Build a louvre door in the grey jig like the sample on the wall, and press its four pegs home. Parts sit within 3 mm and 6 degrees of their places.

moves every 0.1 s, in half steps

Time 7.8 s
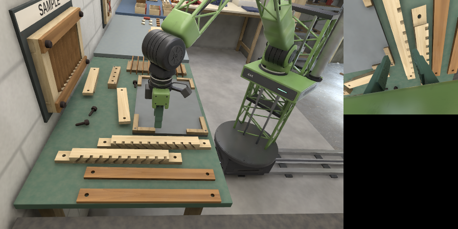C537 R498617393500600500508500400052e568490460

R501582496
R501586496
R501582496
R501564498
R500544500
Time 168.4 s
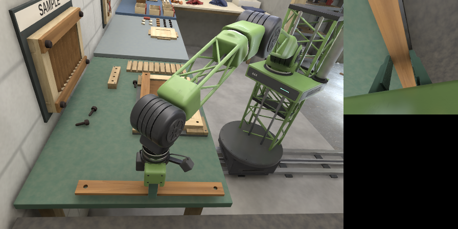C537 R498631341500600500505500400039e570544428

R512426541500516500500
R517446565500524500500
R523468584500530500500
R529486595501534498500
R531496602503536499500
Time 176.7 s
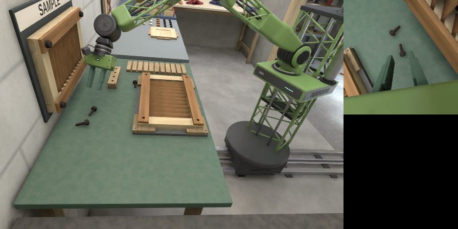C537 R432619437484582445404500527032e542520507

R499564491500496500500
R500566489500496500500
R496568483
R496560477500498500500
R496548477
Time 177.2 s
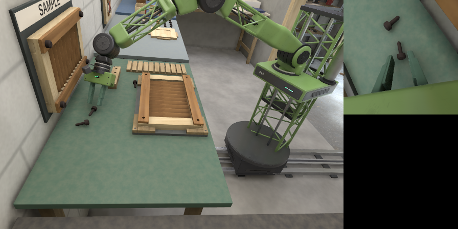C537 R432636433486582445403500524032e537532503

R497532481
R498516488
hold
hold
R500500500500500500468
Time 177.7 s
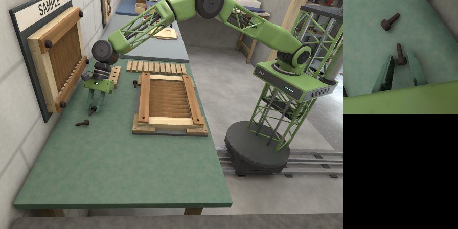C537 R431641430486582445403500524032e536536501

hold
hold
hold
hold
hold
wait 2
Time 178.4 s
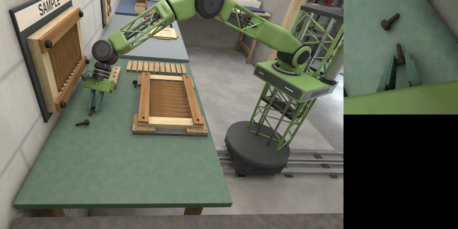C537 R431641430486582445403500524020e536536501

R502480512
R506458524
R510442530
R513448527504496500500
R531460510521490502500
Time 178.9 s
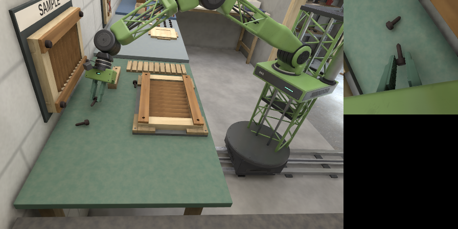C537 R433630436486582445403499523020e539526505

R550474494536482506500
R562484479546478509500
R564490478550476509500
R567488473555476509500
R569488473557476509500
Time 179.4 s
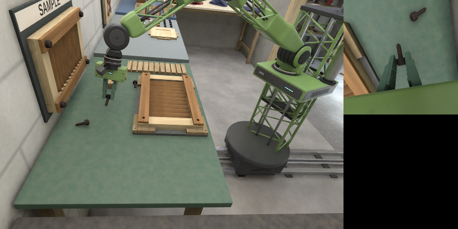C537 R449625431488597479401487501020e551515491

R569484473557474509500
R568482475557474509500
R567482473557474509500
R567480473557474509500
R565478472555474509500
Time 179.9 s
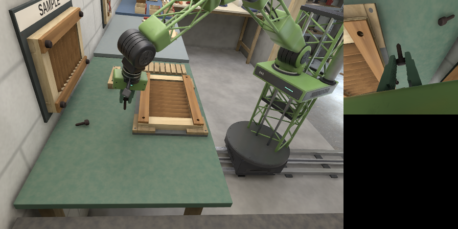C537 R467620425478594525406486470020e565512470

R565478472555474509500
R561478470554476510500
R557480471549478511500
R541502477536484506500
R526522489523490502500
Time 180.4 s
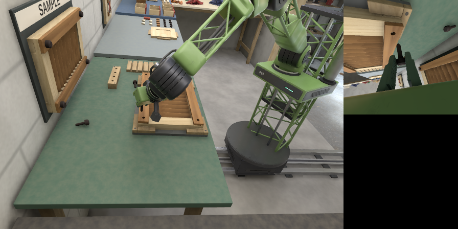C537 R482616417463574556415498447020e578514453

R510524495510496502500
R505508498504498501500
hold
hold
hold
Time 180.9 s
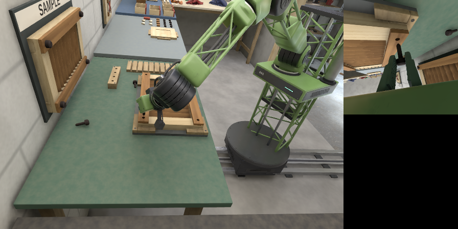C537 R483619417461571559416500445020e579517450

hold
R498508499
R498516499498500499500
R500520500
R500516500
R500514500
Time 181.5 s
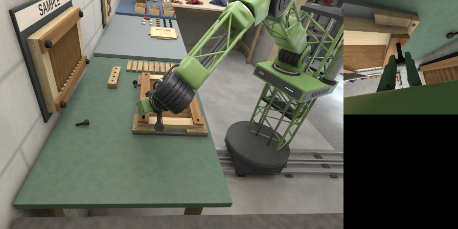C537 R483622417462572558416500445020e578518450

R500514500
R500512500
R500512500
R500512500
R501514498
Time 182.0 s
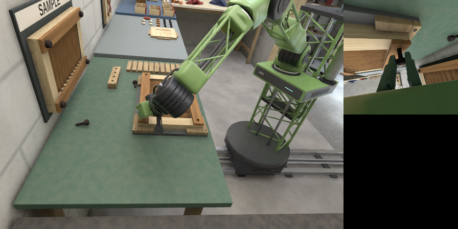C537 R483625417461571559416500445020e578520449

hold
R500510500
hold
hold
R499502502501500498511
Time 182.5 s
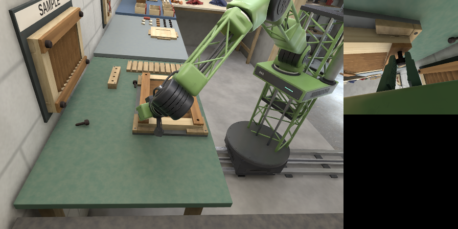C537 R483627417462571559416500445020e577521449

hold
R500502500500500500500
hold
R501490496
R506474491
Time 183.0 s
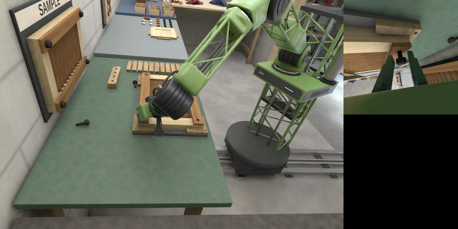C537 R483626416462572559416500445032e577521449

R509464488496504499469
R508468490488512497500
R506482496480520496500
R504494500474526496500
R502500501470528495500
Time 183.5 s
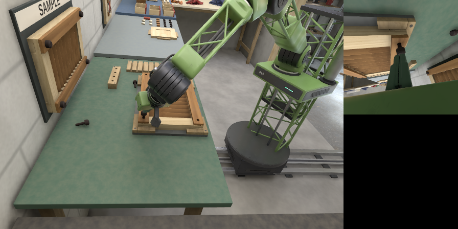C537 R485620415473581551408495460000e577516452

R501502503468530494500
R501500503468530494500
R500500500466530493500
R500500500466530493500
R498500499469530492500
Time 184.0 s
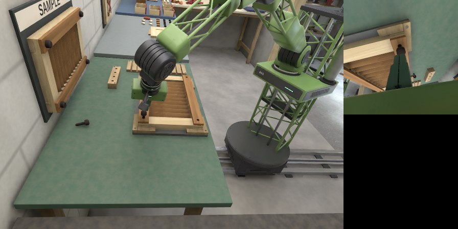C537 R485620415489595530401492490000e573511462

R499498497469530492500
R498498499468530494500
R498496499468528494500
R499498497470526495500
R498508499478520496500
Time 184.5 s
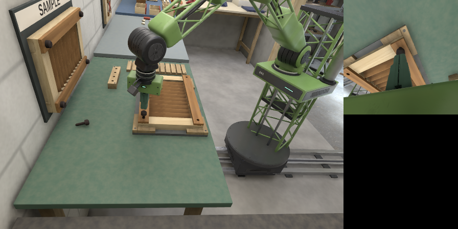C537 R485620414499600504401498517000e569505472

R500522500488512497500
R500534500
R500526500498500499500
R500516500
R500518500
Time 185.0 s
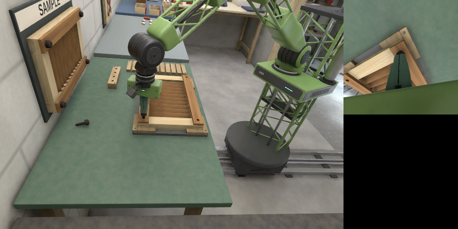C537 R485625414500600500402500520000e567506473

R500524500
R500528500
R500532500
R500526500
R500522500
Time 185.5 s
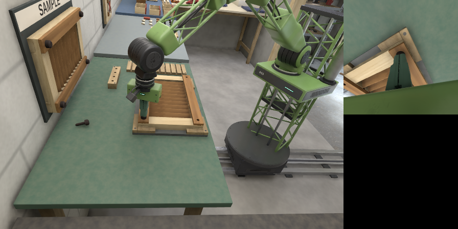C537 R485629414500600500402500520000e566508472

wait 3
R500510500
R500500500
R500480500500500500500
R494460498497504503532
R476458495480514507500
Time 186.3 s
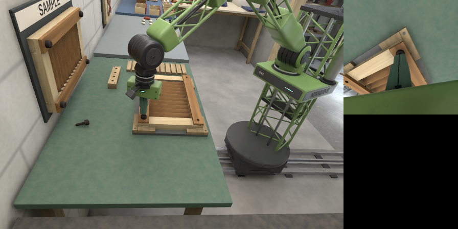C537 R484624414499600499402500522002e568506473

R457472489463524511500
R440492489455536517500
R432508488453544520500
R426516490454548523500
R422514495459550527500
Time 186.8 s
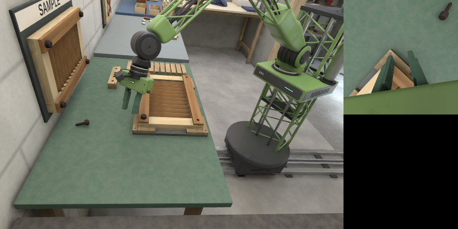C537 R469623411478591465415499553032e565501483

R423512498466550527500
R429512500472550528500
R434512504476550527500
R439512506482548525500
R441512507486546525500
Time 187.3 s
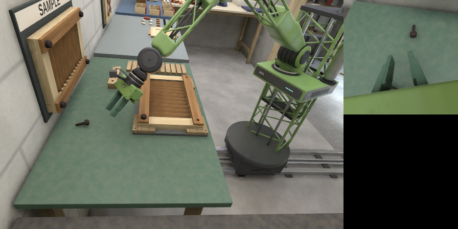C537 R450626412441572464448500585032e563506481

R436514505488546525500
R435522507490546526500
R445530504493532519500
R463528496496516509500
R480518496
